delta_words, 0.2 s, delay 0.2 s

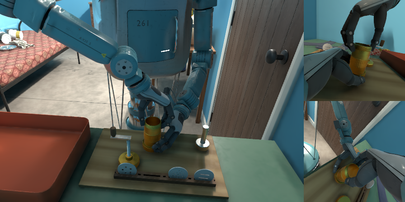R 16 384 524, -11 99 -2, 98 11 17, 47, tips 15 16 124, 22 77 125, 4 78 125. L 19 462 527, -78 53 -33, -26 21 94, 59, tips 19 -15 125, 21 -91 125, 4 -85 127. Base. Camera 490, 2 51 86, 100 -3 0

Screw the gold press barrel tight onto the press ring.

R right 2 down 1 cw 37 close 15t503529493i499483496m500491498 L down 1 tipaway 0 close 15t499484498i500500500m500515498 B500500500
